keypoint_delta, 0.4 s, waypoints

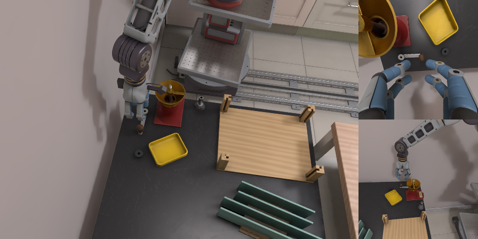R -87 800 529, 0 100 0, -16 0 -99, 30, tips 18 -23 146, 18 24 146, -18 22 146, -18 -22 147. Base. Camera 929, 5 85 52, 100 -6 0

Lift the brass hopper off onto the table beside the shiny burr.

R582422550499499497503500505t500500500i500500500m500501500r500500500
